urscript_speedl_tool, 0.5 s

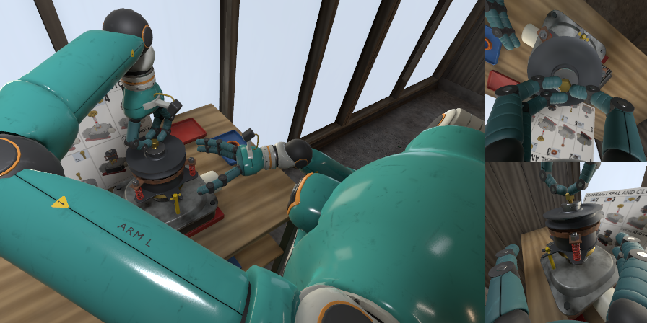R -64 481 450, -99 10 -14, -13 10 99, 126, tips 0 -82 142, 12 80 143, -12 80 143. L -169 419 454, 1 100 0, -43 0 -90, 5, tips 0 13 130, 12 -14 131, -12 -5 129. Base. Camera 708, 5 71 70, 100 -7 0

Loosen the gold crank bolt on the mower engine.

speedl(in_tool([0.000, 0.000, 0.000, 0.00, 0.00, 0.00]), a=5) # right
rq_move(0) # right
set_thumb([0.000, 0.000, 0.000]) # right
set_index([0.000, 0.000, 0.000]) # right
set_middle([0.000, 0.000, 0.000]) # right
speedl(in_tool([0.000, -0.001, -0.001, 0.00, 0.00, 0.00]), a=5) # left
rq_move(255) # left
set_thumb([0.000, 0.008, 0.007]) # left
set_index([0.000, -0.013, 0.008]) # left
set_middle([0.000, -0.001, 0.001]) # left
set_base([0.000, 0.000, 0.000])
